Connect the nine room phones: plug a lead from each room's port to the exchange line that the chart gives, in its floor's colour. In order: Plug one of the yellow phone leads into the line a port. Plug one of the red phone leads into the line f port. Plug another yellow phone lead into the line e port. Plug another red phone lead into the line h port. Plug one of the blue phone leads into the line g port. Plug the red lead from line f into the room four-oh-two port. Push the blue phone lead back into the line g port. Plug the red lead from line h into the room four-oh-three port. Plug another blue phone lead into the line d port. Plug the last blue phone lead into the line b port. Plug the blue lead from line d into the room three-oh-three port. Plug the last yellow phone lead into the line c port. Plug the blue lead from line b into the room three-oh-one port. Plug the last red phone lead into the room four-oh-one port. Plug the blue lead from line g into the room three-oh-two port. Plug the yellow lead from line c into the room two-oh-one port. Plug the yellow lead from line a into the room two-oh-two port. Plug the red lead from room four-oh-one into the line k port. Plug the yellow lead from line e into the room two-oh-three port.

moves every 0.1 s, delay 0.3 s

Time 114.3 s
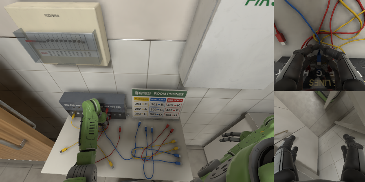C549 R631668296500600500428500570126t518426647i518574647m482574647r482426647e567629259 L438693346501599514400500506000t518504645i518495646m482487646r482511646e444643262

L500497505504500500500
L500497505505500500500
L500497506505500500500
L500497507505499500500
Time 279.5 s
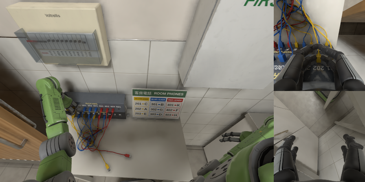C549 R631668297500600501428499570126t518426647i518574647m482574647r482426647e568633261 L390666354501600504400500507000t518501645i518492647m482486646r482510646e423621284

L500499500
L500498499
L500498499
L500499499
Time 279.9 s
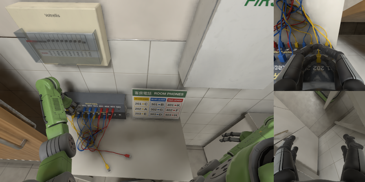C549 R631668296500600500428500570126t518426647i518574647m482574647r482426647e569632260 L391666352501600505400500507000t518501645i518492647m482486646r482511646e424621282

hold
hold
Lt500474482i500542469m500538475r500462474
Lt500490492i500524485m500523488r500478488
Lt500510500i500499497m500503498r500499498
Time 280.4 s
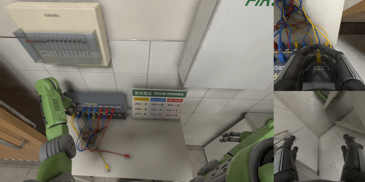C549 R631668296500600500428500570126t518426647i518574647m482574647r482426647e568632260 L391666352501600505400500507000t518501645i518492647m482486646r482511646e424621281

Lt500516501i500489499m500495500r500508500
Li500486501m500495501r500508501
Li500489502m500495501r500508501
Li500496501m500498501r500505501
Lt500501500
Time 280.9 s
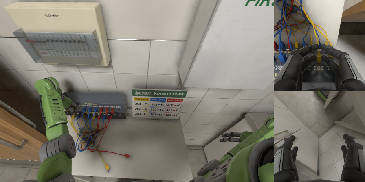C549 R631668296500600500428500570126t518426647i518574647m482574647r482426647e568632260 L391666352501600505400500507014t518516646i518485646m482483646r482516646e424621281

L499496498m500501500r500504501
L499490497r500504501
L502488491499501500500r500502501
L507490482499502500500r500499500
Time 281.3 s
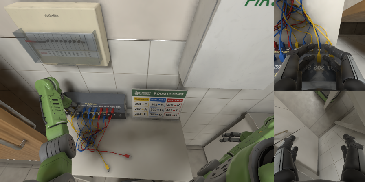C549 R631668296500600500428500570126t518426647i518574647m482574647r482426647e568632260 L390665352500600505400500507021t518518646i518481647m482481647r482519646e423621281

L513494473499504500500r500498500
L518498467499507500500
L526502466499512500500
L535506467499518499500
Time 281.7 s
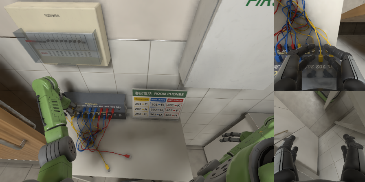C549 R631668296500600500428500570126t518426647i518574647m482574647r482426647e569632259 L393661345500600505401500510021t518518646i518481647m482481647r482520647e426621276

L542508471498524499500
L545508477498528500500
L547508483498531500500
L548509486499533500500
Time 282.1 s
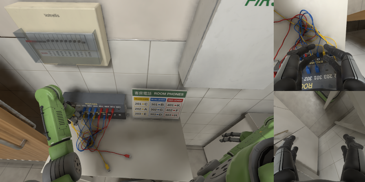C549 R631668296500600500428500570126t518426647i518574647m482574647r482426647e568632260 L410663330501600503408500539021t518518646i518481647m482481647r482519647e435625262

L546512486499534500500
L542518481499534500500
L538522477499533499500
L536525474499533499500
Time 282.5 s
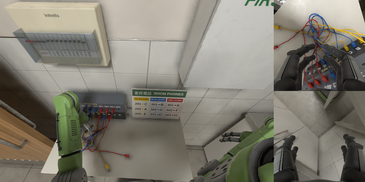C549 R631668296500600500428500570126t518426647i518574647m482574647r482426647e568632260 L427667325501600502433499574021t518518646i518481647m482481647r482519647e443627251

L536526472500531500500
L536526470500529500500
L536524470500526500500
L538521472500523500500
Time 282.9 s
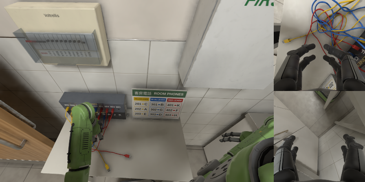C549 R631668296500600500428500570126t518426647i518574647m482574647r482426647e568632260 L444678314501600500476500597021t518518646i518481647m482481647r482519647e446630239

L538517476500518499500
L537513481500514499500
L534509486500509499500
L529508490500505499500
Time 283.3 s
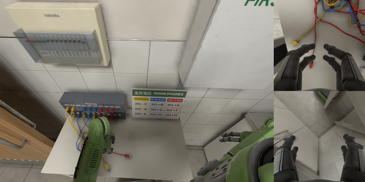C549 R631668296500600500428500570126t518426647i518574647m482574647r482426647e568632260 L462688302499600500513500599021t518518646i518481647m482481647r482519647e444633228

L523506493500503499500
L517505495
L510502497
L503501498
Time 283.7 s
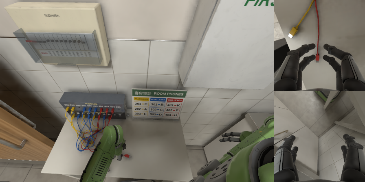C549 R631668296500600500428500570126t518426647i518574647m482574647r482426647e568632260 L473691298499600500521500598021t518518646i518481647m482481647r482519647e442635228

hold
hold
hold
hold
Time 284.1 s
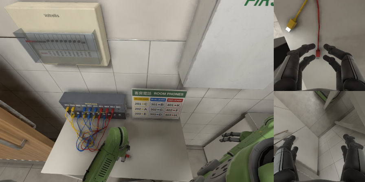C549 R631668296500600500428500570126t518426647i518574647m482574647r482426647e568632260 L476692297500600500521500598021t518518646i518481647m482481647r482519647e442635228

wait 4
L499499500
hold
hold
L499500499
hold
L499501499
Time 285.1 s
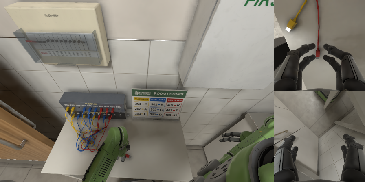C549 R631668296500600500428500570126t518426647i518574647m482574647r482426647e568632260 L476691297500600500521500598021t518518646i518481647m482481647r482519647e442635228

L500507499
L500513499500501500500
L500514499
L500513499
L499509500
L499506499t500498500i500503500m500504500r500497500
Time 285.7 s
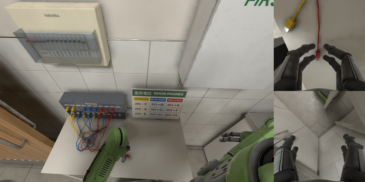C549 R631668296500600500428500570126t518426647i518574647m482574647r482426647e568632260 L476695297500600500522500598021t518518646i518481647m482481647r482519647e442636228

Lt500495500i500505500m500501500r500494500
Li500506500
Lt500495500i500506500r500494500
Lt500495500i500506500r500494500
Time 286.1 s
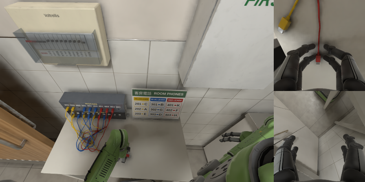C549 R631668296500600500428500570126t518426647i518574647m482574647r482426647e568632260 L476699297500600500522500598019t518517646i518483647m482483647r482518647e442637228

Lt500495500i500506500r500494500
Lt500495500i500506499r500499499
Lt500495500i500506499r500500499
Lt500495500i500506499
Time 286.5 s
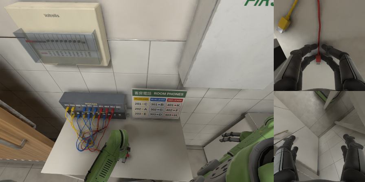C549 R631668296500600500428500570126t518426647i518574647m482574647r482426647e568632260 L476699297500600500522500598005t518511646i518490647m482482647r482511647e442637228

Lt500495500i500505500
Lt500494500i500506500
Lt500493496i500510495m500511496r500490496
Lt500481489i500528483m500529487r500473486
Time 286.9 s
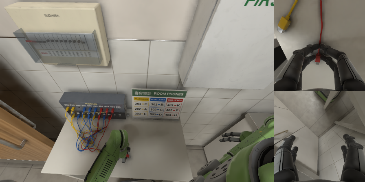C549 R631668296500600500428500570126t518426647i518574647m482574647r482426647e568632260 L476699297500600500522500598000t518506647i518494647m482482647r482511647e442637228

Lt500471480i500542468m500542475r500460473
Lt500468478i500545464m500544471r500457469
hold
hold
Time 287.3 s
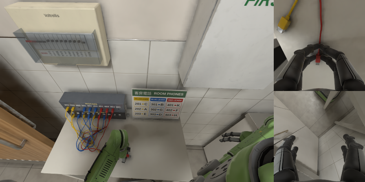C549 R631668296500600500428500570126t518426647i518574647m482574647r482426647e568632260 L476699297500600500522500598000t518504647i518494648m482485646r482510646e442637228

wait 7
L498494500500500499500
L498488501500499498500
L498483504500494497500
L498482509500489497500
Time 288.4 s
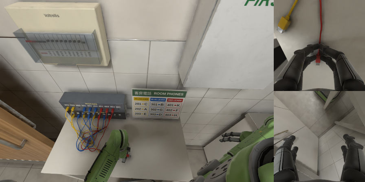C549 R631668296500600500428500570126t518426647i518574647m482574647r482426647e568632260 L476699297500600500522500598000t518503646i518494648m482485646r482509646e442637228

L497486517500481498500
L497491524500473498500
L497494529500467497500
L497495531500463497500
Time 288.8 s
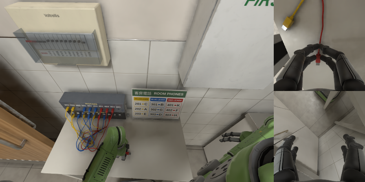C549 R631668296500600500428500570126t518426647i518574647m482574647r482426647e568632260 L476691302504600500505499600000t518503646i518494648m482485646r482509646e443636231

L497497531501461498500
L498498531501460498500
L498500531502459498500
L498501531502460499500
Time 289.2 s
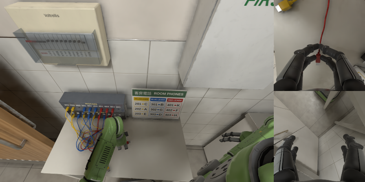C549 R631668296500600500428500570126t518426647i518574647m482574647r482426647e568632260 L475689315507600504453500588000t518503646i518494648m482485646r482509646e447638240

L498503532503461499500
L497504532503462499500
L494504529503467499500
L490504524502474499500
